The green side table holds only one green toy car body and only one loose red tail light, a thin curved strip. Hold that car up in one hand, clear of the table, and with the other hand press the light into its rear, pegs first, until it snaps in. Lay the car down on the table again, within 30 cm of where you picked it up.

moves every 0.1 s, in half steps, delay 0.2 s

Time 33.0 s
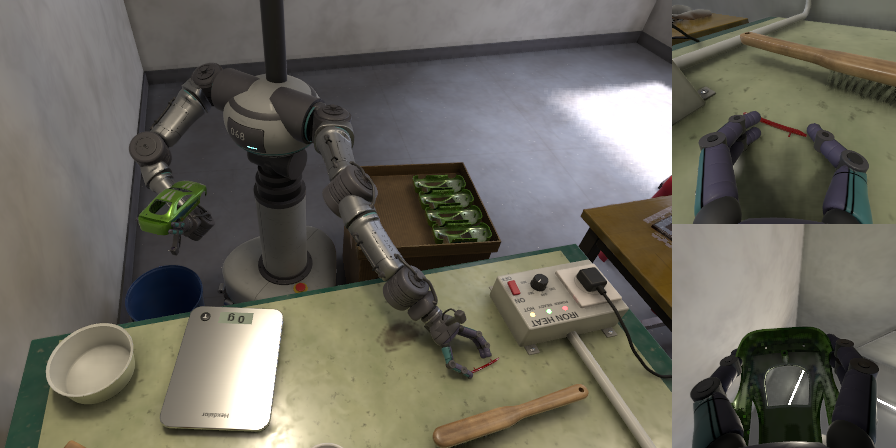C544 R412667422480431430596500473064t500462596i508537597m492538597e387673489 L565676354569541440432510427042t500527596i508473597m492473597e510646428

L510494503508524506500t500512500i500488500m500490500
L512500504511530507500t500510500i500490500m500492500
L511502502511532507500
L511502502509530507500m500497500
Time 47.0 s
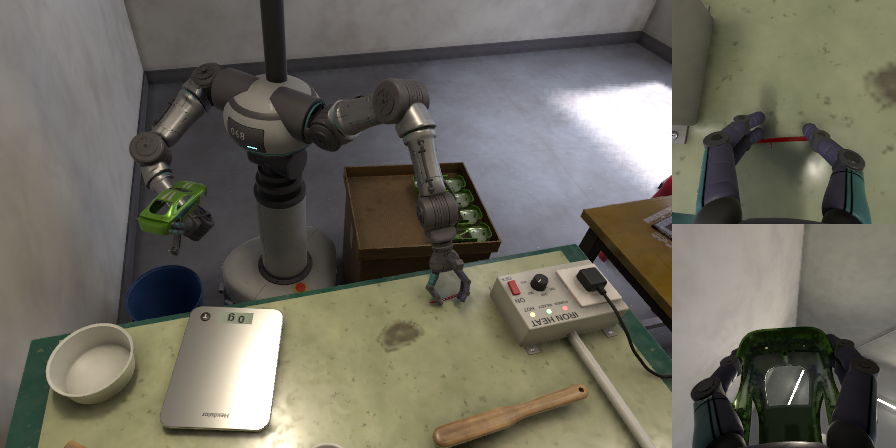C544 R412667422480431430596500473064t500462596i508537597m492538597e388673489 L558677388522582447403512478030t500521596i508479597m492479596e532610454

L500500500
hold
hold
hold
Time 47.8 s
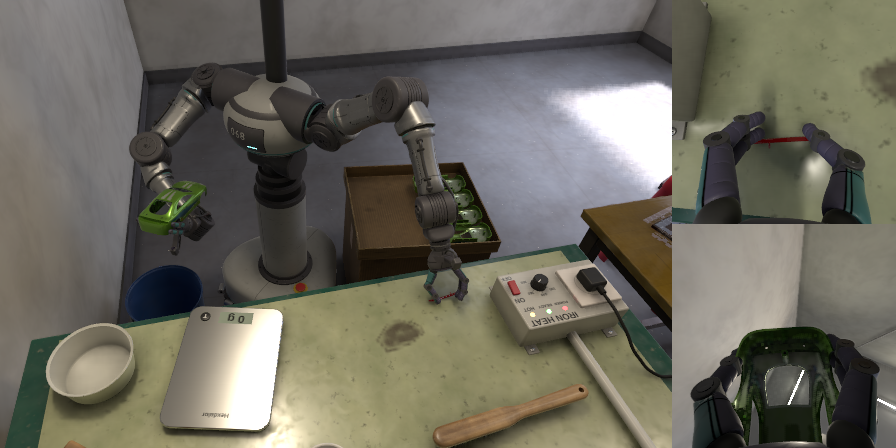C544 R412667422480431430596500473064t500462596i508537597m492538597e387673489 L557677388521582447403512479030t500521596i508479597m492479596e532610454

L489500517
L490500520
L493500522
L493500522
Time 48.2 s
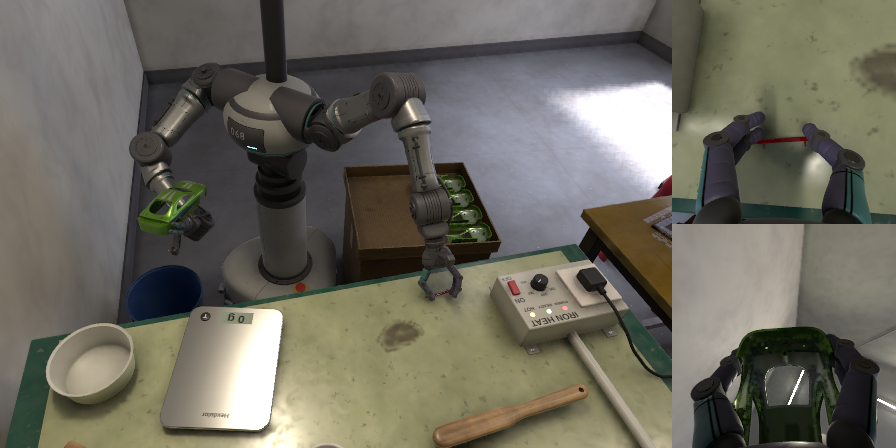C544 R412667422480431430596500473064t500462596i508537597m492538597e387673489 L555677391521582447403512479030t500521596i508479597m492479596e530608455

L494500519500496500500
L495498515500490500500
L495498510500484500500
L498500507500480500500
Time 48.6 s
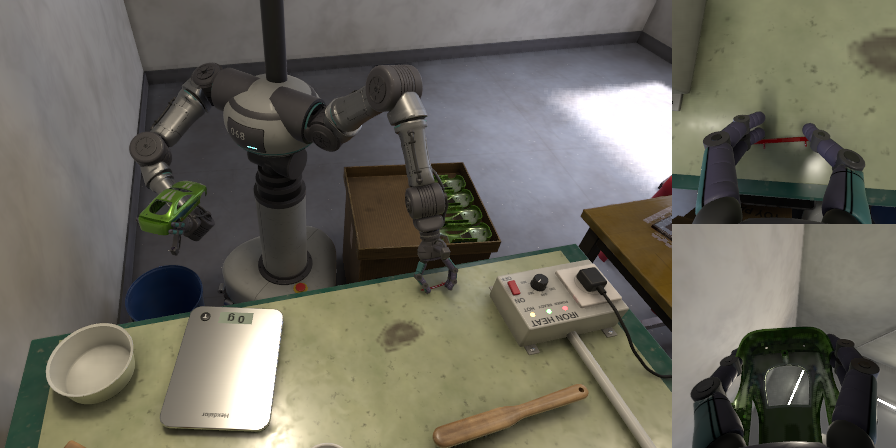C544 R412667422480431430596500473064t500462596i508537597m492538597e388673489 L554677395523582447404512476030t500521596i508479597m492479596e528605456

L499500504500478500500
L499500504500478500500
L498500505500478500500
L498500505500478500500
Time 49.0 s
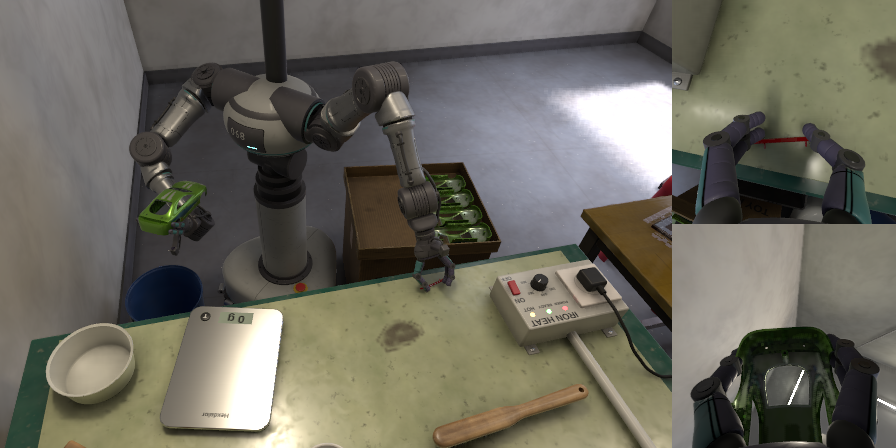C544 R412667422480431430596500473064t500462596i508537597m492538597e388673489 L554677396531582451409512461030t500521596i508479597m492479596e520604453

L498498505500478500500
L498498505500478500500
L497500503500478500500
L497500503500478500500
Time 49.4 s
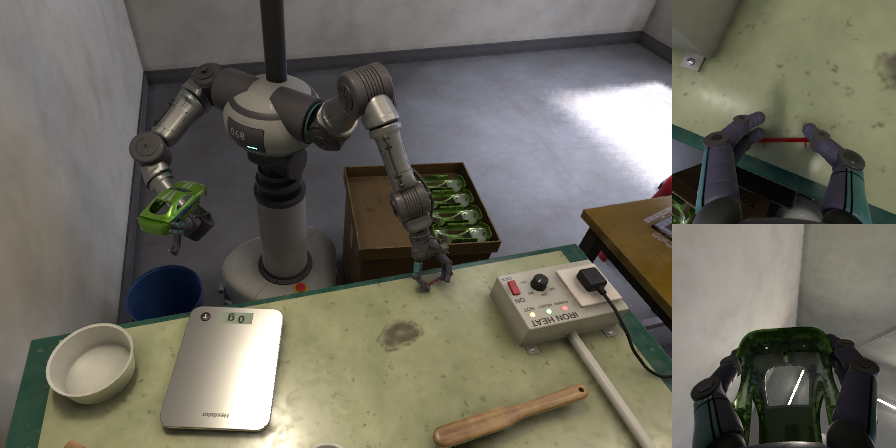C544 R412667422480431430596500473064t500462596i508537597m492538597e387673489 L553677397539582457416512447031t500521596i508479597m492479596e513604449

L499500503500478500500
L499498504500480500500
L498500505500480500500
L497500503500478500500
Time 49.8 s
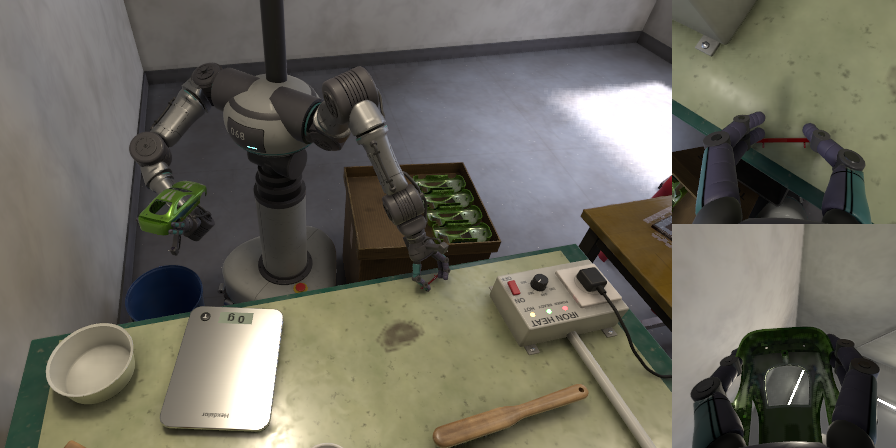C544 R412667422480431430596500473064t500462596i508537597m492538597e387673489 L553677398545582464426512434031t500521596i508479597m492479596e507605446

L497498503500478500500
L497498503500478500500
L497500503500478500500
L497500503500478500500
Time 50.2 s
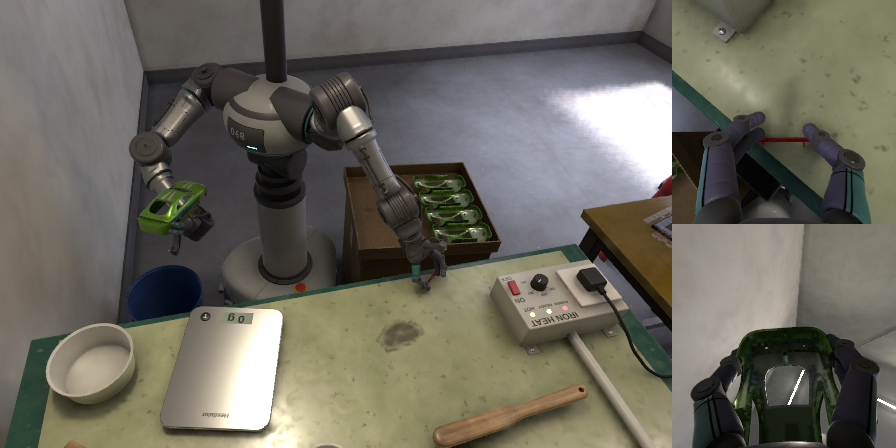C544 R412667422480431430596500473064t500462596i508537597m492538597e388673489 L552677399550582472437512423031t500521596i508479597m492479596e501607443

L497500503500478500500
L497500503500478500500
L497498503500478500500
L497498503500478500500
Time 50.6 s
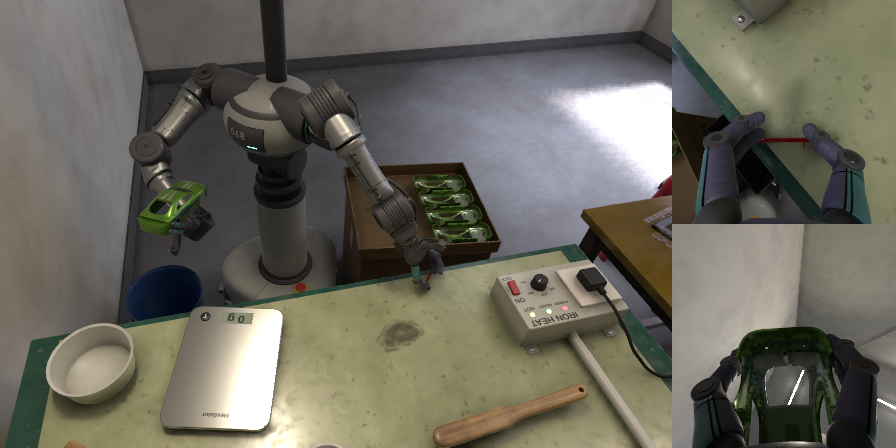C544 R412667422480431430596500473064t500462596i508537597m492538597e387673489 L552677400554582480451512414031t500521596i508479597m492479596e496610441

L497500503500478500500
L496500501500478500500
L496500501500482500500
L496500501500486500500
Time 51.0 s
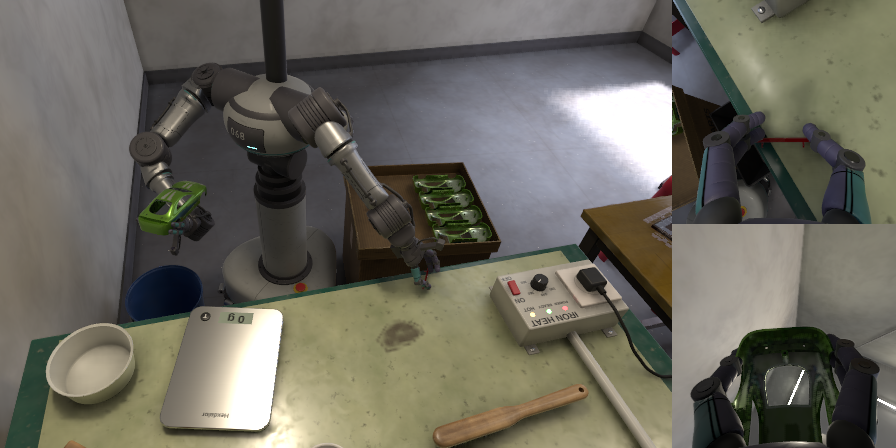C544 R412667422480431430596500473064t500462596i508537597m492538597e387673489 L551677400557582490466512407031t500521596i508479597m492479596e493613439

L498498501500490500500
hold
L501500502
hold
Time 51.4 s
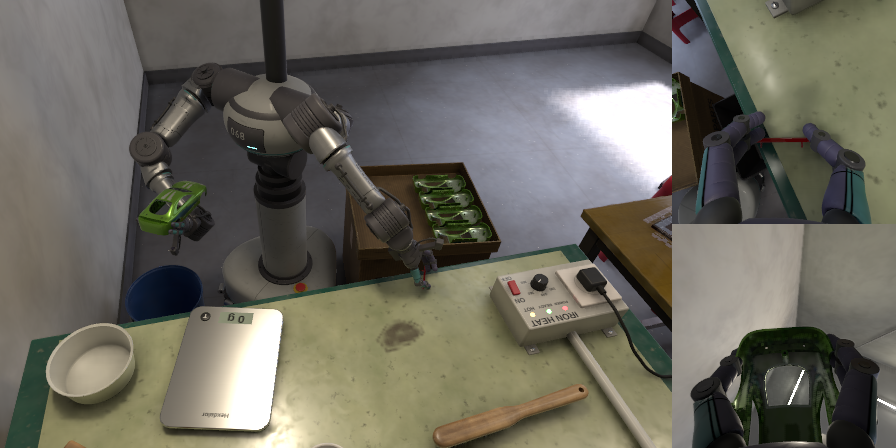C544 R412667422480431430596500473064t500462596i508537597m492538597e387673489 L550677400557582494473512404031t500521596i508479597m492479596e491615438

hold
hold
L494498502
L488498502
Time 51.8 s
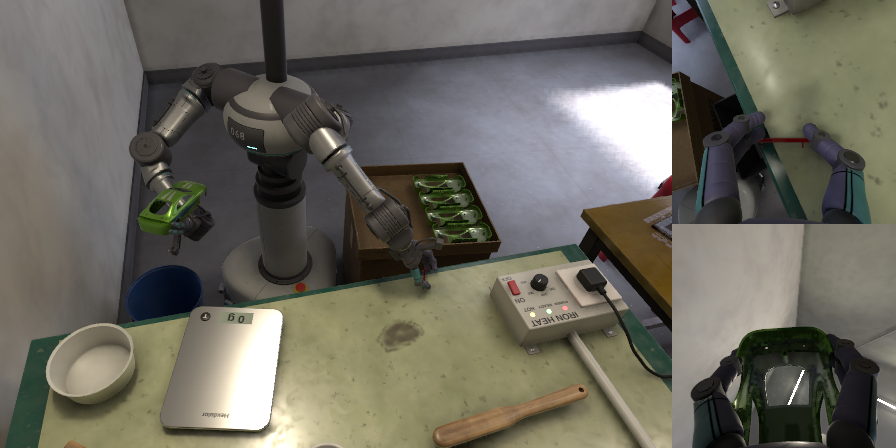C544 R412667422480431430596500473064t500462596i508537597m492538597e387673489 L550677401557582494473512404031t500521596i508479597m492479596e491615438

L486500503500496500500
L486500503500492500500
L491500503500486500500
L494498502500482500500
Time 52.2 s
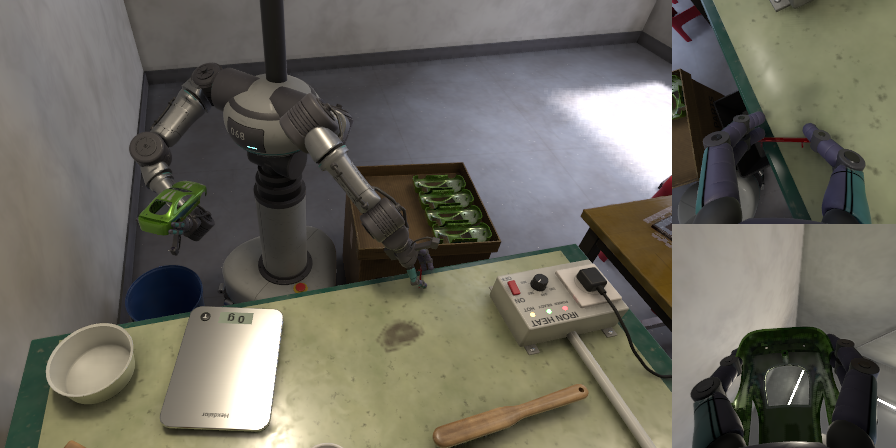C544 R412667422480431430596500473064t500462596i508537597m492538597e387673489 L548677401557582496476512404031t500521596i508479597m492479596e489615438

L496498501500480500500
L496500501500478500500
L496500501500478500500
L496500501500478500500
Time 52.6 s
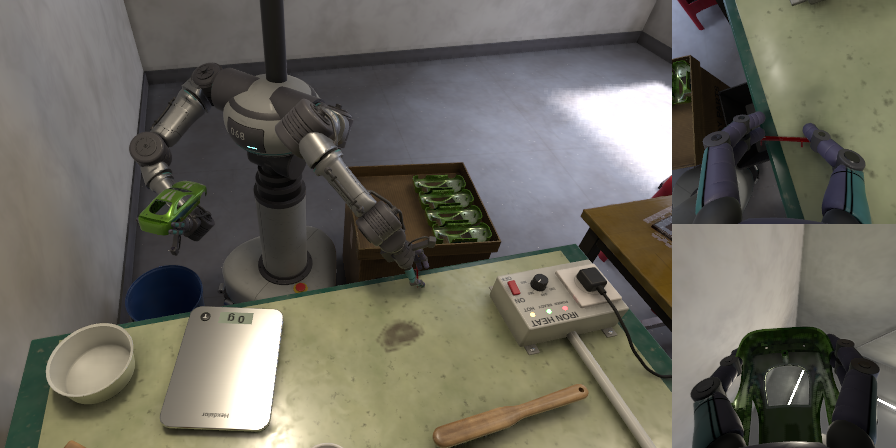C544 R412667422480431430596500473064t500462596i508537597m492538597e387673489 L547677402557582504490512401031t500521596i508479597m492479596e487618437

L496500501500478500500
L496500501500478500500
L496498501500478500500
L496500501500478500500
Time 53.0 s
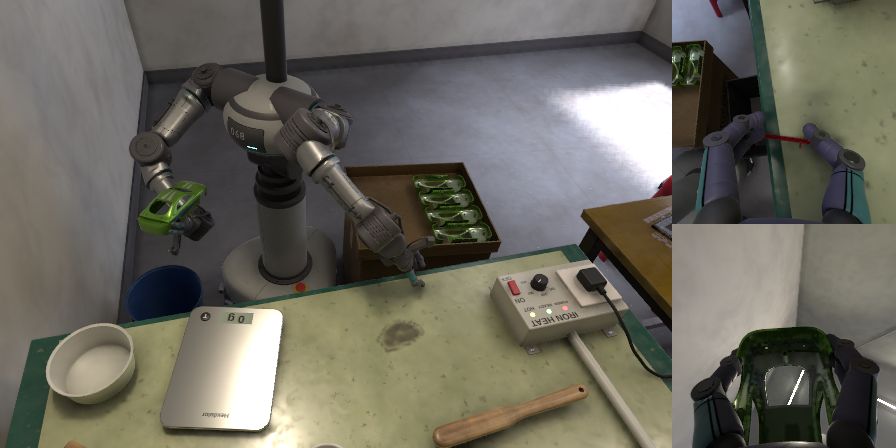C544 R412667422480431430596500473064t500462596i508537597m492538597e387673489 L546677402556582513506512401031t500521596i508479597m492479596e487622435

L496500501500478500500
L496500501500478500500e501520491
L496498501500480500500
L496498501500482500500e499520492
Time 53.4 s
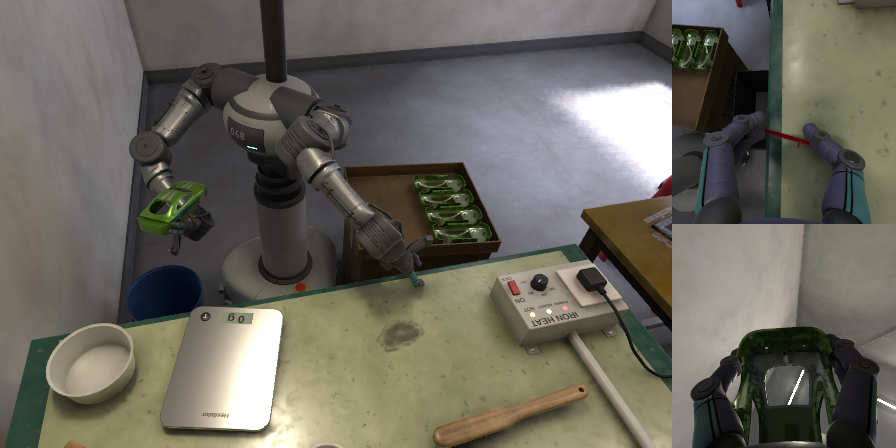C544 R412667422480431430596500473064t500462596i508537597m492538597e387673489 L545677402553582522523512403031t500521596i508479597m492479596e487625433

L498500501
hold
hold
hold
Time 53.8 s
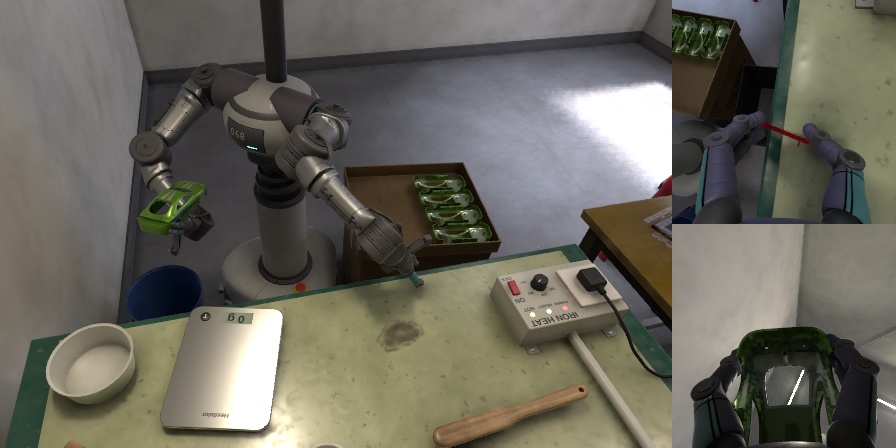C544 R412667422480431430596500473064t500462596i508537597m492538597e387673489 L544677402551582527530512405031t500521596i508479597m492479596e487628432

hold
L500496500
L500492500
L502490499
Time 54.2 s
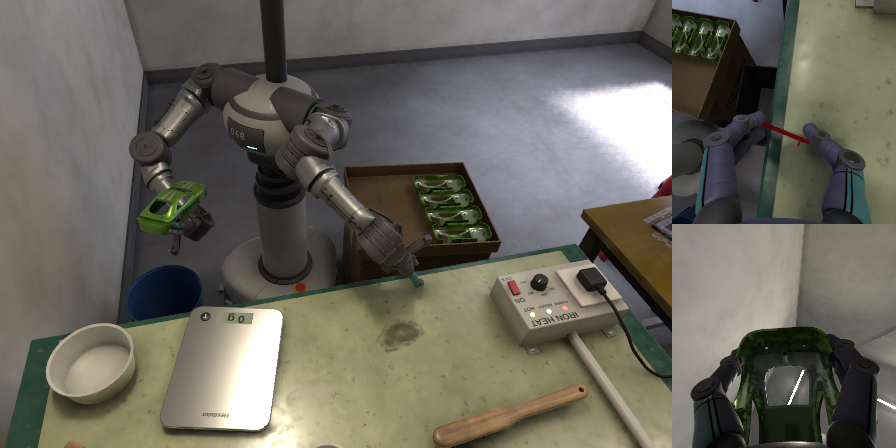C544 R412667422480431430596500473064t500462596i508537597m492538597e387673489 L544677402551582527530512405031t500521596i508479597m492479596e487628432

L501488497
L499486498
L500484500500498500500
hold
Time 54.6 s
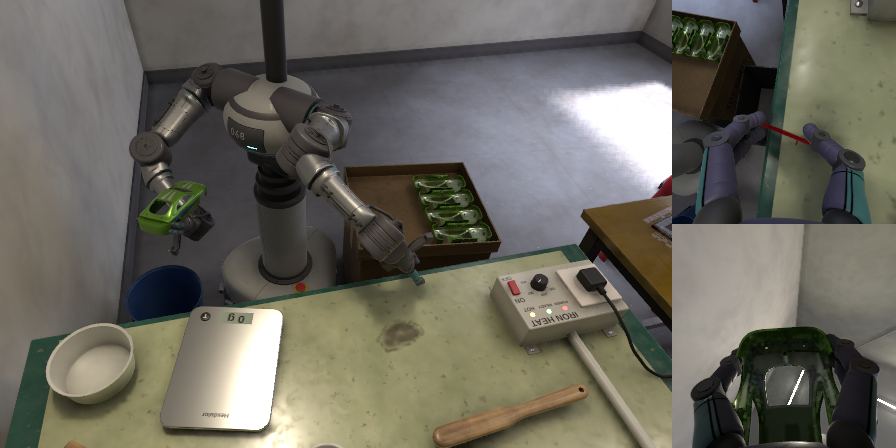C544 R412667422480431430596500473064t500462596i508537597m492538597e387673489 L544674402551582527530512405031t500521596i508479597m492479596e488627432

hold
hold
hold
hold
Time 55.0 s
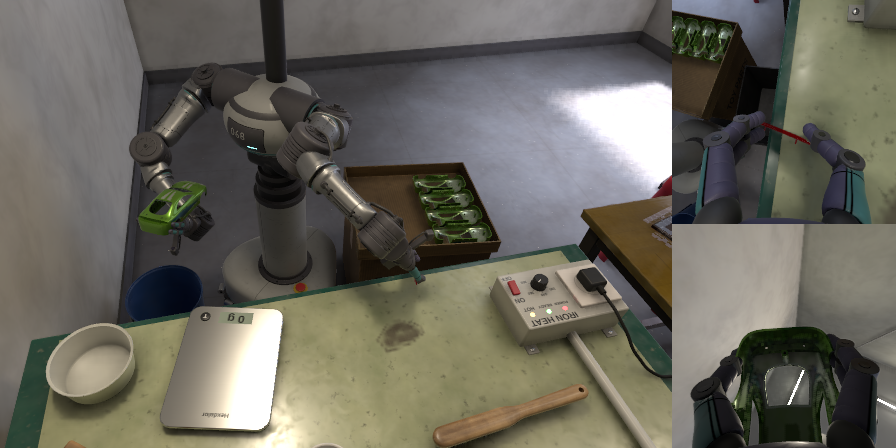C544 R412667422480431430596500473064t500462596i508537597m492538597e387673489 L544673402551582527531512406031t500521596i508479597m492479596e488626432

L498498505t500504500i500496500m500496500
L493496509t500507500i500493500m500493500
L490494512t500510500i500490500m500490500
L490496512t500511500i500489500m500489500
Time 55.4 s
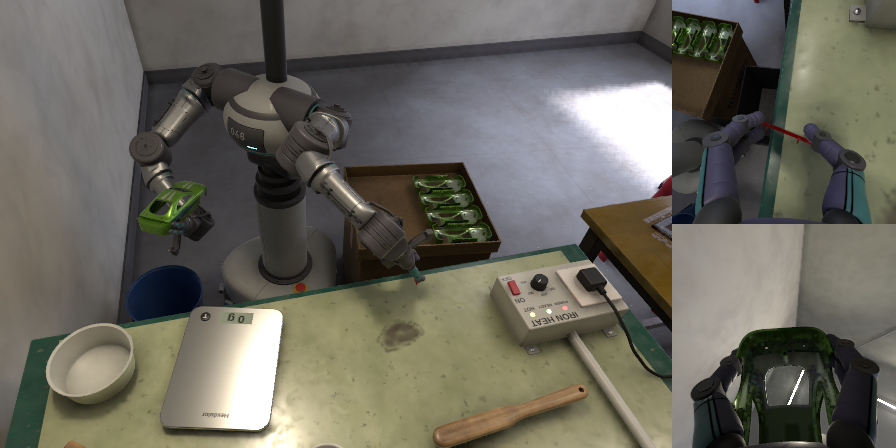C544 R412667422480431430596500473064t500462596i508537597m492538597e387673489 L544673403551582527531512406037t500525596i508476597m492476596e487626433

L490496512t500512500i500488500m500488500
L490498514t500509500i500490500m500490500e481500507
L490500514t500506500e479504506
L490502512e480504505
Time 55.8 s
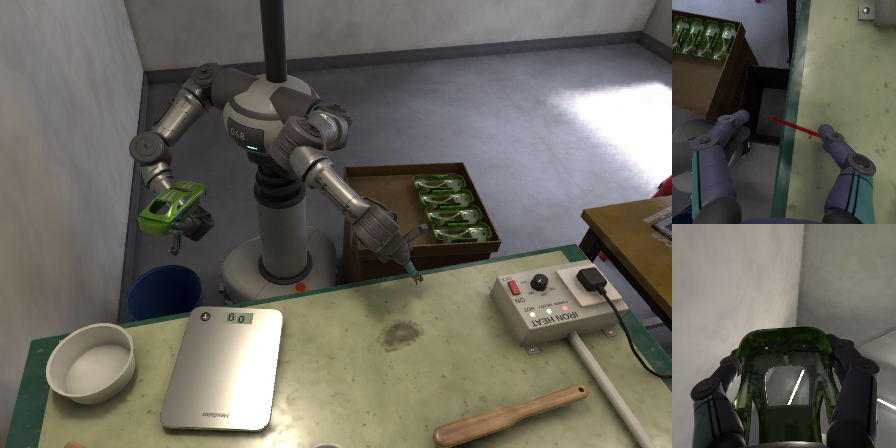C544 R412667422480431430596500473064t500462596i508537597m492538597e387673489 L541672406551582527531512406063t500538596i508463597m492463597e483625434

L490502512e482502504
L492504513
L491506512
L491504510
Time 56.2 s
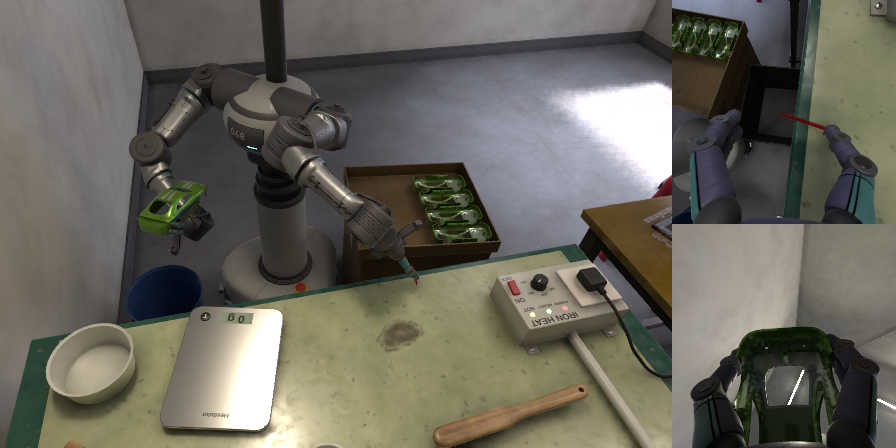C544 R412667422480431430596500473064t500462596i508537597m492538597e387673489 L539673408551582527531512406069t500540596i508460597m492460597e480625435

L494502506
hold
hold
hold
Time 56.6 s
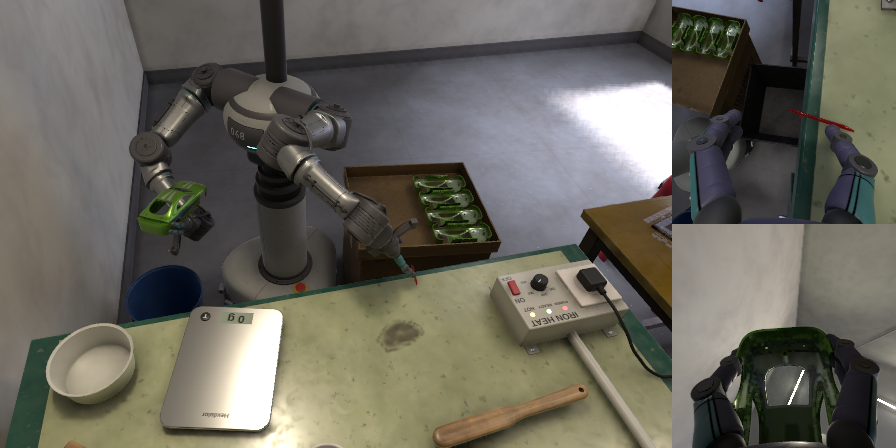C544 R412667422480431430596500473064t500462596i508537597m492538597e387673489 L538674410551582527531512406069t500541596i508460597m492460597e478625436

hold
L500504500
L500510500
L501512502
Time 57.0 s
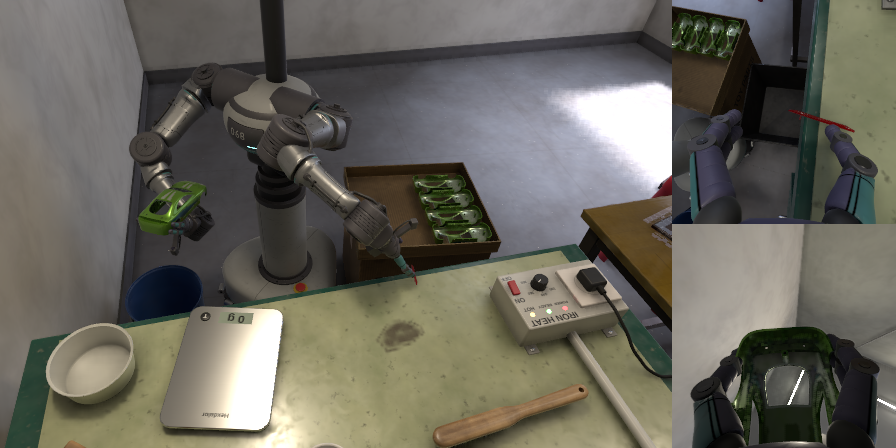C544 R412667422480431430596500473064t500462596i508537597m492538597e387673489 L538674410551582527531512406069t500541596i508460597m492460597e478625436

L501510502
L502506499
L504502499
L504500499
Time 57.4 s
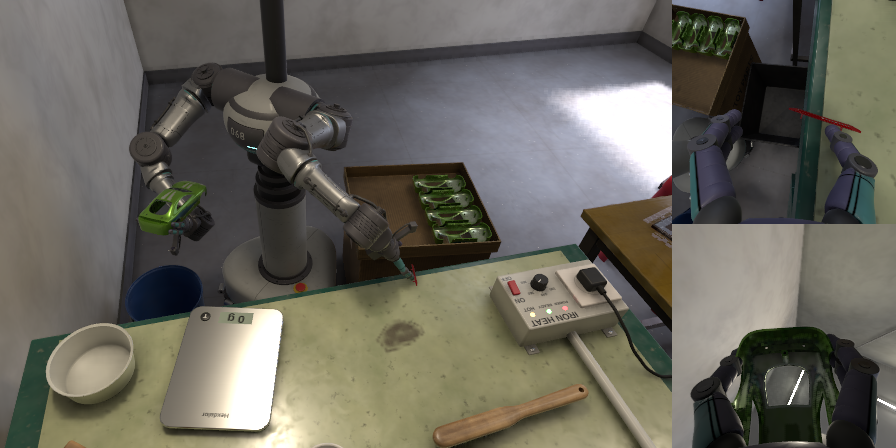C544 R412667422480431430596500473064t500462596i508537597m492538597e387673489 L538676410551582527531512406069t500541596i508460597m492460597e478626436

L504498499
L504498499
L504500501
L504500501
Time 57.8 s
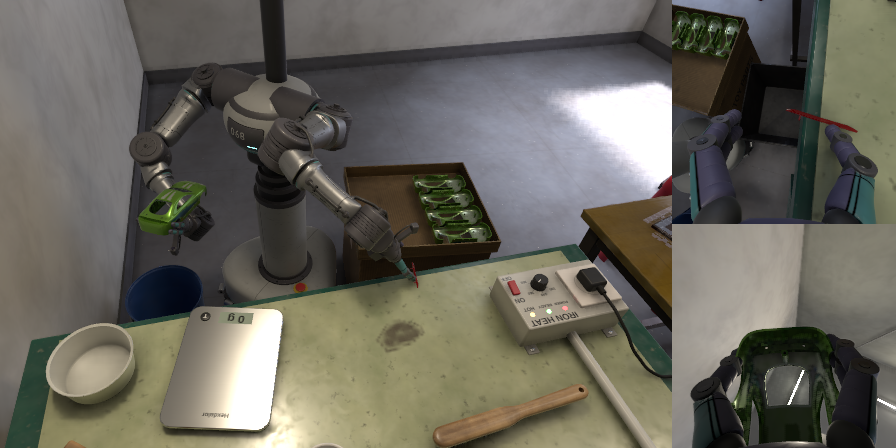C544 R412667422480431430596500473064t500462596i508537597m492538597e387673489 L539676409551582527531512406069t500541596i508460597m492460597e479626435

L504500501
hold
hold
hold
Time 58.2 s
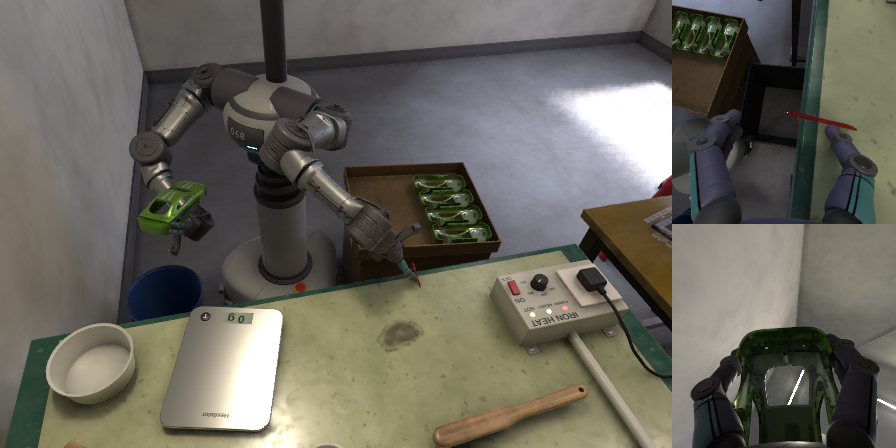C544 R412667422480431430596500473064t500462596i508537597m492538597e387673489 L540676409551582527531512406069t500541596i508460597m492460597e479626435

hold
hold
L500496500
L500492500
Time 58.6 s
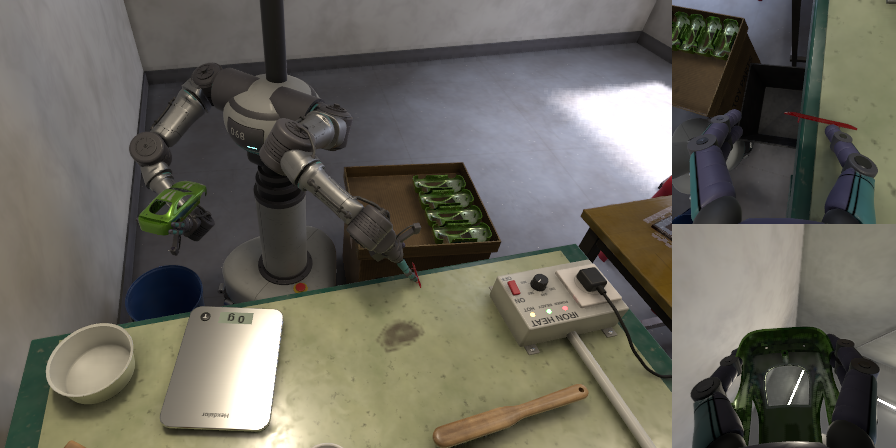C544 R412667422480431430596500473064t500462596i508537597m492538597e387673489 L540676409551582527531512406069t500541596i508460597m492460597e479626435

L499488498
L499486496
L499488492
L502494487
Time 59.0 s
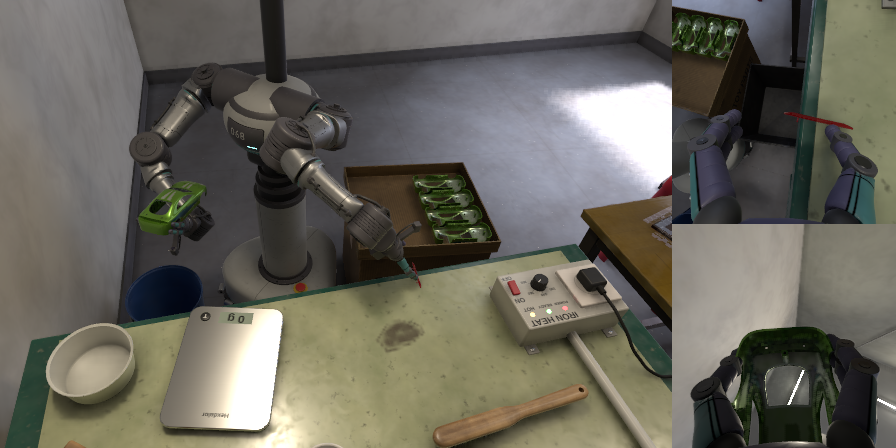C544 R412667422480431430596500473064t500462596i508537597m492538597e387673489 L540674409551582527531512406069t500541596i508460597m492460597e479625435

L503498484
L502500487
L502500493
hold
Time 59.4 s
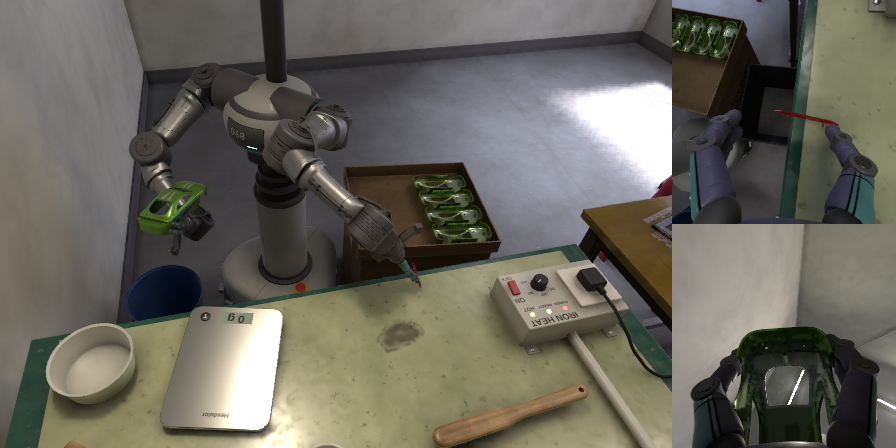C544 R412667422480431430596500473064t500462596i508537597m492538597e387673489 L540673406551582527531512406069t500541596i508460597m492460597e481626434

L500498500
hold
hold
hold
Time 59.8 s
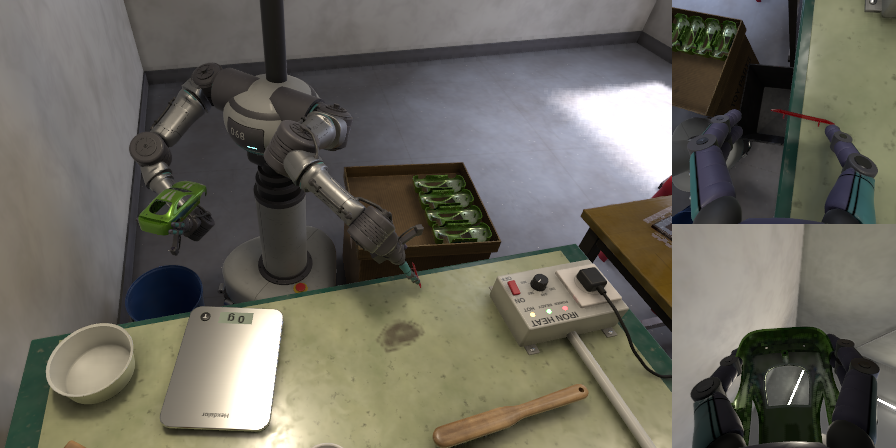C544 R412667422480431430596500473064t500462596i508537597m492538597e387673489 L540673405551582527531512406069t500541596i508460597m492460597e482626434

L500504500
L500508500
L500510500
L500508500
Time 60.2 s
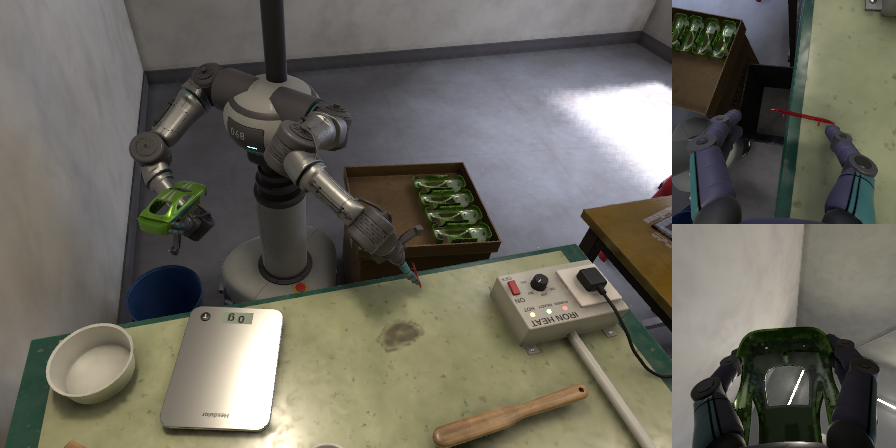C544 R412667422480431430596500473064t500462596i508537597m492538597e387673489 L540674405551582527531512406069t500541596i508460597m492460597e482627434

L500508500
L500508500
L503504501
L505500502
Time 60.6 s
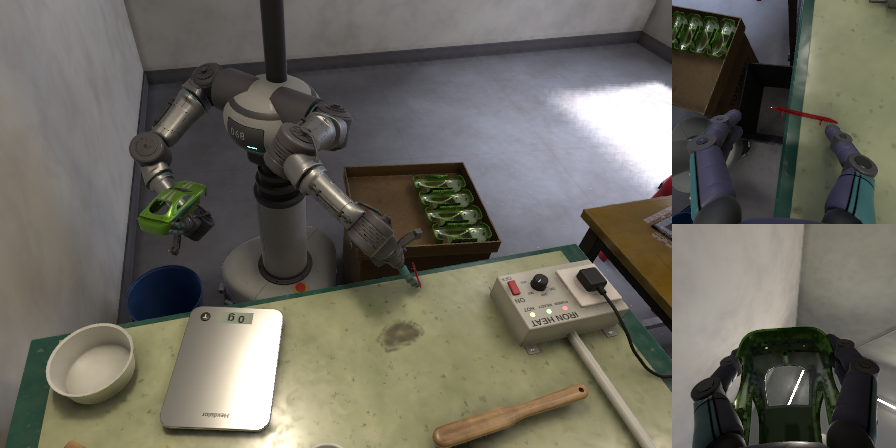C544 R412667422480431430596500473064t500462596i508537597m492538597e387673489 L540676405551582527531512406069t500541596i508460597m492460597e481628433

L507500502
L506500500
L506500500
L506500500
